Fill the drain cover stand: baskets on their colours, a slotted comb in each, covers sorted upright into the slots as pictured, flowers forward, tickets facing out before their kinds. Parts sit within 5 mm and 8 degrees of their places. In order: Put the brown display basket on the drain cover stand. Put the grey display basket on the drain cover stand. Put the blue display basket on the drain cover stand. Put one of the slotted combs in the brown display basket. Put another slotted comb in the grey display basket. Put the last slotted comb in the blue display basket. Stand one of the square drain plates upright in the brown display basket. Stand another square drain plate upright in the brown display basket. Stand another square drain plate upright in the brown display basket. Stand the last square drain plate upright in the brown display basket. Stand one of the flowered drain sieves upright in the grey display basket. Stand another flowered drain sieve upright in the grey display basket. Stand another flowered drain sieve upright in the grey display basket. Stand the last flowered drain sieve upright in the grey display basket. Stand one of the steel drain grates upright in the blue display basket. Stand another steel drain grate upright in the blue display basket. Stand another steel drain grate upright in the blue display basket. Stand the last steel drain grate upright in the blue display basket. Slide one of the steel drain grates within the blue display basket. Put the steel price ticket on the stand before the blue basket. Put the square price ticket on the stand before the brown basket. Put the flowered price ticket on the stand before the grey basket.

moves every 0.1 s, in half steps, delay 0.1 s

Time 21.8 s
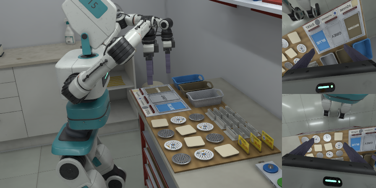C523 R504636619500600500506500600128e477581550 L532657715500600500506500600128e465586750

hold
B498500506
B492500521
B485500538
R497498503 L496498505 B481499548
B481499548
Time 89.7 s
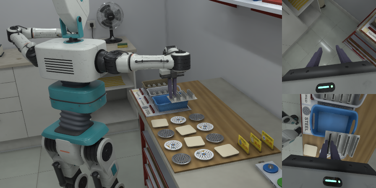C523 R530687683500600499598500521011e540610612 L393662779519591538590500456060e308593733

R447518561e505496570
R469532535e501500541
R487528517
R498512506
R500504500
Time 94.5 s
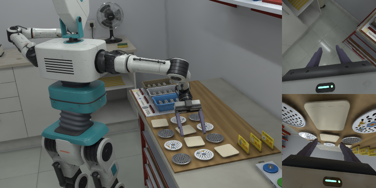C523 R551703596508562422599500510099e534616589 L393662779519591538590500456060e308594733

R500508500
R500518500
R498528499
R500532500500498500500
R500524500
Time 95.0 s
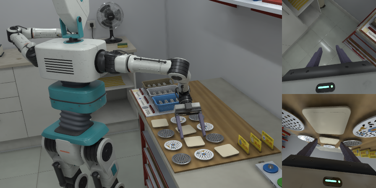C523 R551708595508562422599500511099e535617593 L393662779519591538590500456060e308594733

R501512498
R500504500500500500500
hold
hold
R500500500500500500473
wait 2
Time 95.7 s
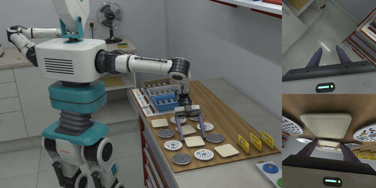C523 R551709595509561421599500511099e536617594 L393662779519591538590500456060e308594733

hold
hold
hold
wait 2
R500490500
R499480504503502499500
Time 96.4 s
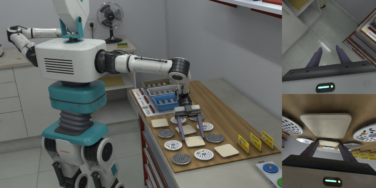C523 R551709595509561421599500511085e536617593 L393662779519591538590500456060e308594733

R497478525506506496500
R493478553510510491500
R489474584515514489500
R487470608521518484500
R485466618523520483500
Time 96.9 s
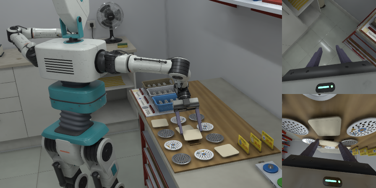C523 R549703609507569428600492502085e537616596 L393662779519591538590500456060e308594733

R485466623523522483500
R485466623523522483500
R485468625524522481500
R485468625524522481500
R487466624524522481500
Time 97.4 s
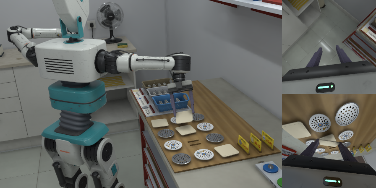C523 R545693643506582444595478478085e540615611 L393662779519591538590500456060e308594733

R487466624526520482500
R487466624526520482500e502482569
R486466625523522483500e499480575
R489466624523522483500e495480575
R489466624526520482500
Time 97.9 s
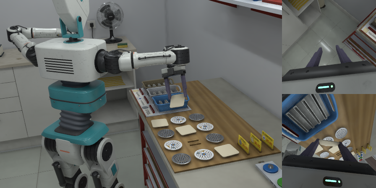C523 R540684677511592462584471454085e540610631 L393662779519591538590500456060e308594733

R489464624526520482500
R489464624524522481500
R489464624524522481500
R489464624526520482500
R489464624526520482500
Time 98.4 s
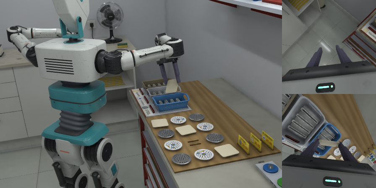C523 R537674711520596480567472431085e534606652 L393662779519591538590500456060e308594733

R489464624525520480500
R489466624525520480500
R490472627527522480500
R492482628529524479500
R493504624530524477500
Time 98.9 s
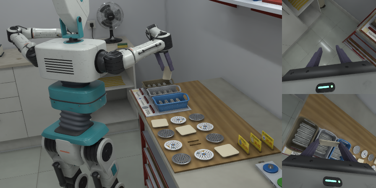C523 R533665745534594497546481413085e518604675 L393662779519591538590500456060e308594733

R494528617531524475500
R496560595528522477500
R500584568525520480500
R502584539518514486500
R504568517512508492500
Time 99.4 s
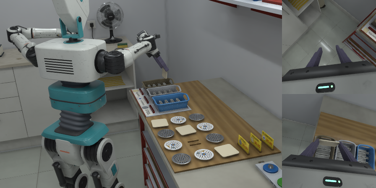C523 R531679770552585510524497403085e500615689 L393662779519591538590500456060e308594733

R505542504
R503518499
R500504500
R500500500500500500500
hold
hold
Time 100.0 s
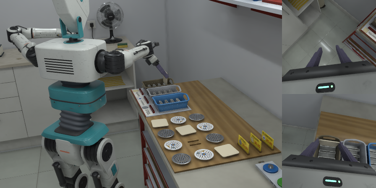C523 R531686772554583512522500402085e500618689 L393662779519591538590500456060e308594733

R501500498
hold
R500500500
hold
R500502500
R503512499501500498500
R504524500
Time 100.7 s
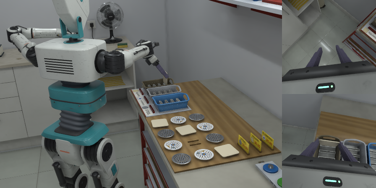C523 R531686771555583512522500402085e500618689 L393662779519591538590500456060e308594733

R503534499
R500536500
R499526502
R500512500501500498510
R500504500501500498508
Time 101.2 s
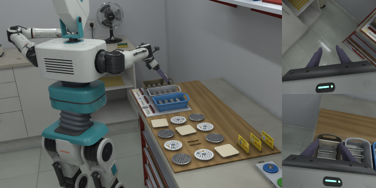C523 R532694771555583512521500402085e498622690 L393662779519591538590500456060e308594733

R500500500500500500500
hold
hold
hold
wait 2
R493490497
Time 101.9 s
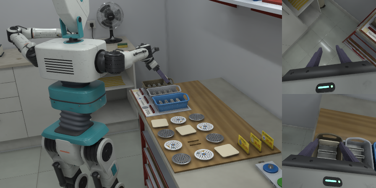C523 R532694771555582512522500402093e498622690 L393662779519591538590500456060e308594733

R484478496
R481472495
R480474490499500504500
R488482470498500510500
R493496446497502518505e566478455
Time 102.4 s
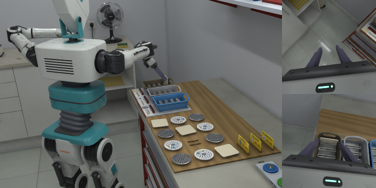C523 R527688769554583512522500402093e504618687 L393662779519591538590500456060e308594733

R493504416496502528500e587476435
R491506394495502536500
R489506382493504540500
R487508377493504540500
R487508377493502540500
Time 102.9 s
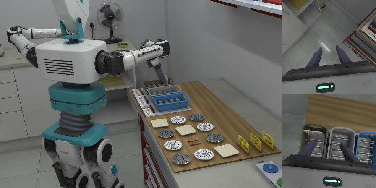C523 R526689744528596508519502402098e528614664 L393662779519591538590500456060e308595733

R488508375493502542500
R488508375493504542500
R487506377493504542500
R487504377493502542500
R487504377493502542500e512502389
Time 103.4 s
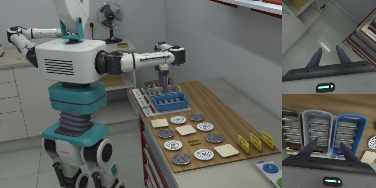C523 R523691711492600502516503401098e540617632 L393662779519591538590500456060e308595733

R487504377493502542500
R487504377493502540500
R487504377491502540500
R488504380493502542500
R488508380493502542500
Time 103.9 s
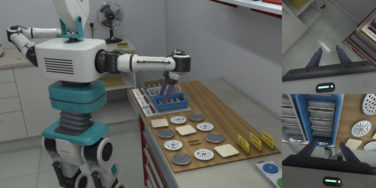C523 R520692677456590497513503401098e539617604 L393662779519591538590500456060e308594733

R489512382493502540500
R491522389493504540500
R491532400493502540500
R493540429495500530500
R496542460497500520500
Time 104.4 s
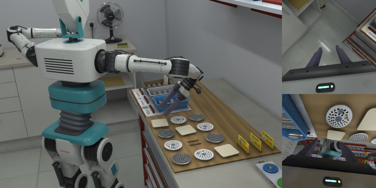C523 R518697648426567493510501400098e536617595 L393662779519591538590500456060e308594733

R498530482496500509500
R500514496
R500504500500500500500
hold
hold
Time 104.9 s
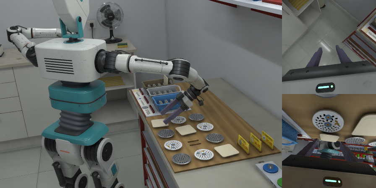C523 R517703645421561493509500400098e537619597 L393662779519591538590500456060e308594733

hold
R497508501500498500500
R497516503
R499526502498498499500
R502530501
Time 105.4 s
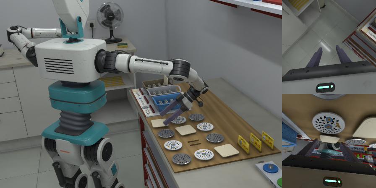C523 R517706645422561492510500401098e537621599 L393662779519591538590500456060e308594733

R499524502
R500512500
R500504500
hold
R499500502500500500474
hold
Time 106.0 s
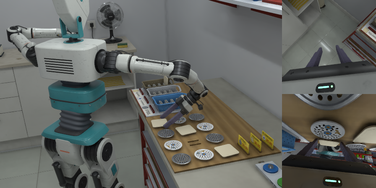C523 R517709645422562491511500401098e537622601 L393662779519591538590500456060e308594733

hold
hold
hold
hold
hold
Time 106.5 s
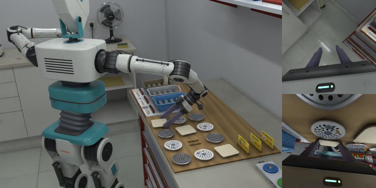C523 R517709645422562491511500401085e537622601 L393662779519591538590500456060e308594733

hold
R501484498
R501466503501500496500
R503442520502498488500
R503424542503498480500
R505424572505498470500
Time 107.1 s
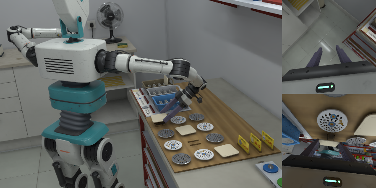C523 R517698650428569492511501401085e536617595 L393662779519591538590500456060e308594733

R504436596505498465500
R504450613505498464500
R506460620505498464500e521498568
R506468624506498462500e521492585
R505472626506498462500
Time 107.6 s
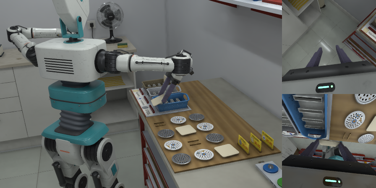C523 R519684680456590495514501401085e540616609 L393662779519591538590500456060e308594733

R506474624505498464500
R508474625507498464500
R507474627508498462500
R507472627508498462500
R508472625508498462500e471470615
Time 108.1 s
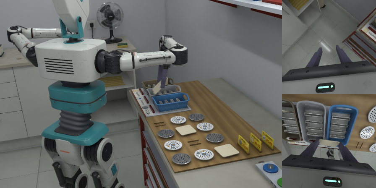C523 R520677714489599500517502401085e538613640 L393662779519591538590500456060e308594733

R510474626506498462500
R509476628507498460500
R509482628507498460500
R510494626507498458500
R511508624508496456500
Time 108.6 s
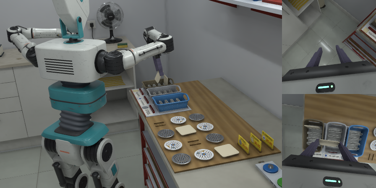C523 R521671749525597505519501402085e521606672 L393662779519591538590500456060e308594733

R511536611508496456500
R510560592507496460500
R508568557505496470500
R507562526505498481500
R506544507
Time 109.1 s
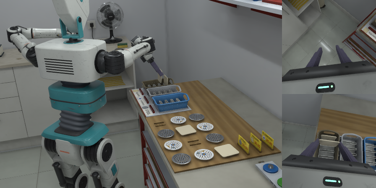C523 R523684769554583512521500402085e501615689 L393662779519591538590500456060e308594733

R503520499
hold
R501502498498500499500
hold
hold
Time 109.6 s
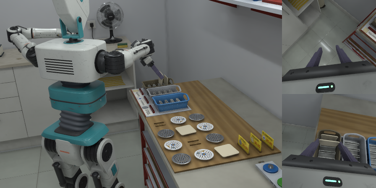C523 R523687770555583512522500402085e500616689 L393662779519591538590500456060e308594733

hold
hold
R500514500
R500526500
R500534500
R500536500
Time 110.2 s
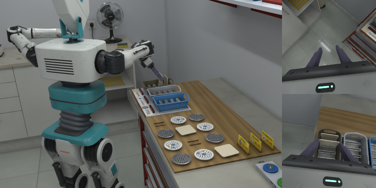C523 R523691769555583512521500402085e500619689 L393662779519591538590500456060e308594733

R498524499
R498512499502500501510
R500502500502500501508
hold
hold
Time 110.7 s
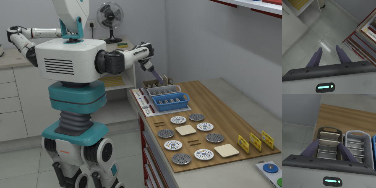C523 R523695769554583512521501402093e500621689 L393662779519591538590500456060e308594733

hold
R500500500
hold
hold
R490488498
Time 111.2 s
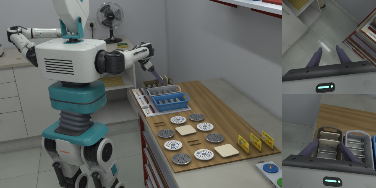C523 R523695769554583512521500402093e500621689 L393662779519591538590500456060e308594733

R482476497
R480466497
R485466490501502503500
R495472468505508508500
R505484442509514516505
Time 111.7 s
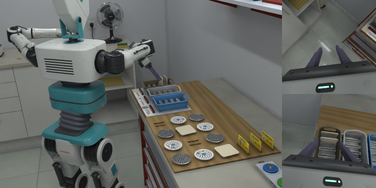C523 R519687766553584513519503402093e505615687 L393662779519591538590500456060e308594733

R514494413512520524500
R518500391515524529500
R518504379518526531500e603494375
R517506376518526532500e591498363
R517508376516526532500e574504357
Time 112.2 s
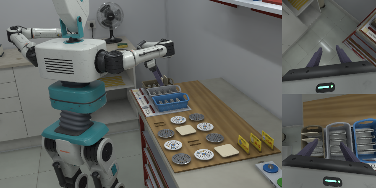C523 R524686738533593517495520402098e531613658 L393662779519591538590500456060e308594733

R519510377516526532500e556506348
R517508376516526532500
R517508376516526532500
R519508377516526532500
R518506379518526532500
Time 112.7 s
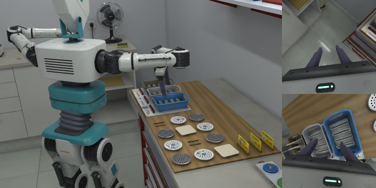C523 R529688705511596527465529411098e540615614 L393662779519591538590500456060e308594733

R518506380516524530500
R518506380516524530500
R520504381516526532500
R520504379516526532500e412490370
R522504380516526530500e404496386
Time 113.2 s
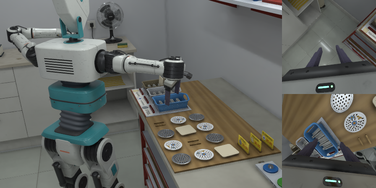C523 R535690672492590542437528427098e523612572 L393662779519591538590500456060e308594733

R521504382518524531500e406506409
R522504380518524531500e408510426
R521506382516524530500e420520446
R521510384516526530500e433526462
R520514386518526532500e446530473
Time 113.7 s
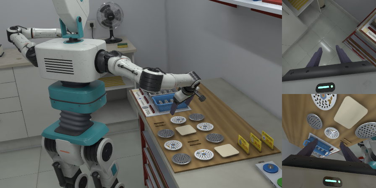C523 R541691640480577560415517450098e500616553 L393662779519591538590500456060e308594733

R520526390518526531500e464538486
R519536400516524530500e484536496
R514544428512518524500e502534505
R509546459509512516500e507534509
R505532482503506508500
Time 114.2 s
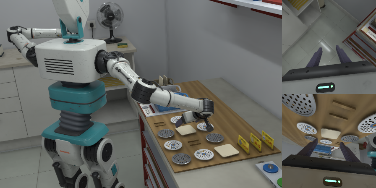C523 R546701617476562575405501469098e496627552 L393662779519591538590500456060e308594733

R502514494
R500504500498502499500
hold
hold
hold
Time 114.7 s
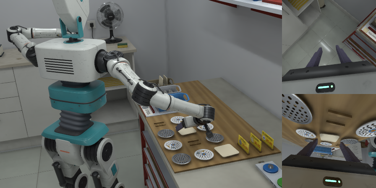C523 R546703617477561575405500470098e496627552 L393662779519591538590500456060e308594733

R502508501
R504518501
R504528501500498500500
R501532503
R499524502
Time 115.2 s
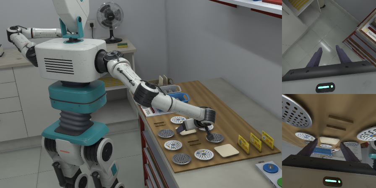C523 R547708617476561575405500469098e498630554 L393662779519591538590500456060e308594733

R500512500
hold
hold
R500500500500500500474
hold
hold
